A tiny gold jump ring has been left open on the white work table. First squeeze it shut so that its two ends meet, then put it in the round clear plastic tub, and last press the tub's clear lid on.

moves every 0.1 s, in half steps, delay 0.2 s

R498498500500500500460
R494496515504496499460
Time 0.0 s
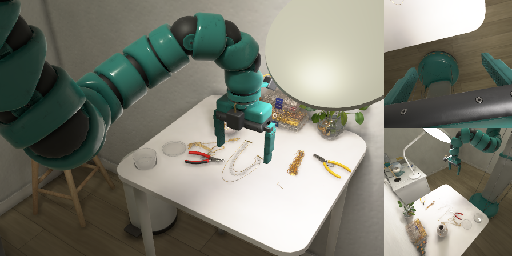C533 R520641438500600500580500441110e466584431

R488494540512490496460e487506504
R489490569515484493460e489514510
R495484590517482493460e498508512
R504476599517484495460e516498512
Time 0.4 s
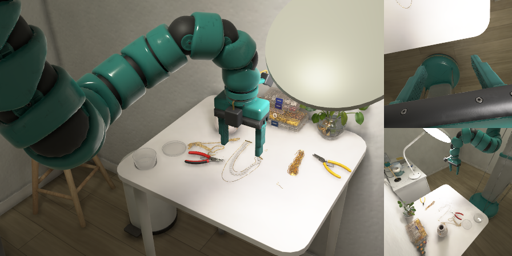C533 R519641446502600506584502446070e465585432

R511470602517484495460
R517470601517484495460
R520468598519484495475
R524464597519482495500
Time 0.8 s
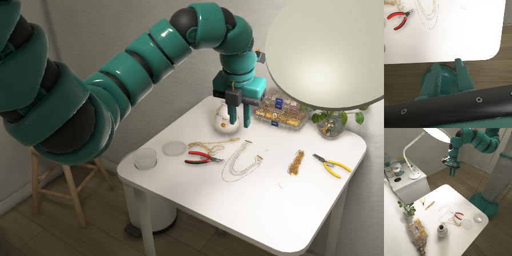C533 R522636467504598518590504457004e470583434

R530460594521482492500
R531460592521484492500
R534458594521484494500e580494505
R535458591519484495500
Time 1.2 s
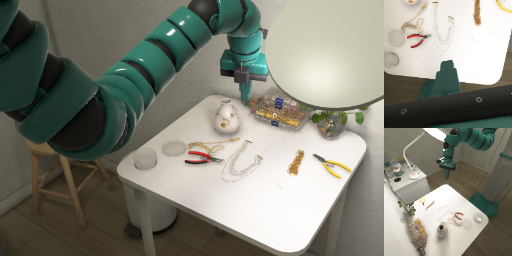C533 R528628487505595530595504469000e481579435

R537456589519484493500
R534462584519484495500e587462498
R534460584519482495500e583464515
R538458585519484495500e575460526
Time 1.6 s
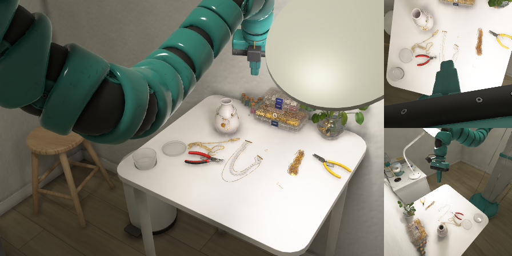C533 R535622503505592540598504479000e495575435

R539454589521484494500e568448533
R537454579521484494500e558436529
R531460562519484495500e546430523
R520472537515488495500e530446511
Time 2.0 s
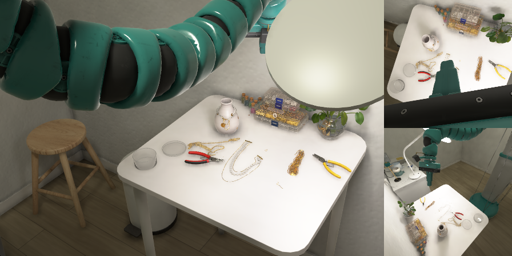C533 R544614521502586551600503492000e511565440

R509484515510494496500
hold
hold
R498498498
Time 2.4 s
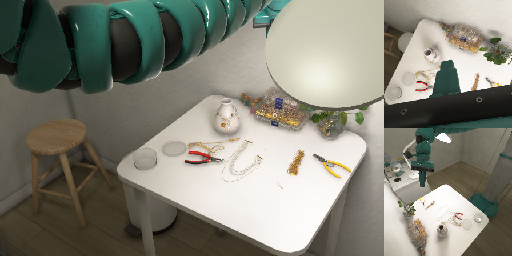C533 R548610528500581559600501499000e518555443

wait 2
R496496499
R493496497
R493496497
hold
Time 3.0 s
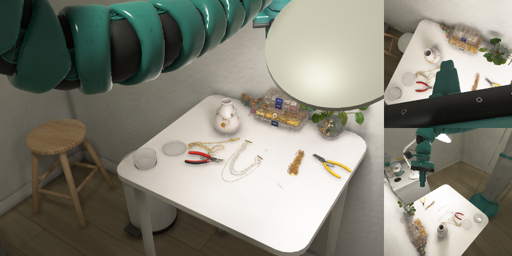C533 R548610528500581559600500499000e518555442

R498498498
hold
hold
R496502499
R496508499e500508502
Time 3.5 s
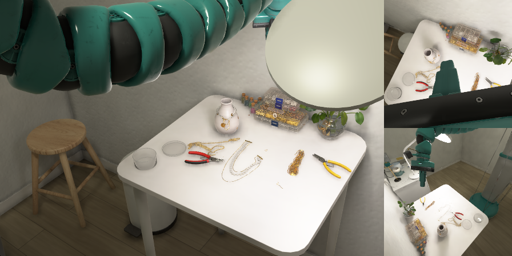C533 R548609528500581559600500499000e518555442

R496516499e500516502
R496524499e502524502
R498530498e502530502
R498538498e502536502
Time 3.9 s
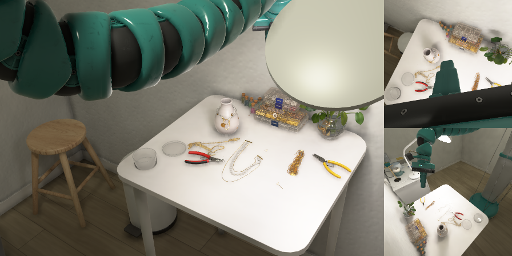C533 R548613528500581559600500499000e518559442

R496544499e502540502
R494550499e500544502
R496550499e500544502
R498544498e500540502
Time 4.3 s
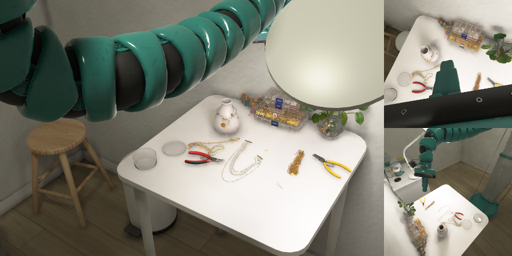C533 R548621528500581559600500499000e518565442

R498536498e502534502
R496534499e502534502
R496538499e500538502
R496540499e500536502
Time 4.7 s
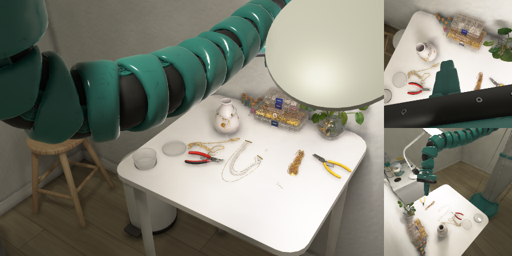C533 R548631528500581559600500499000e518575442

R496534499e502532502
R496532499e502532502
R498534498e502534502
R496538499e502534502
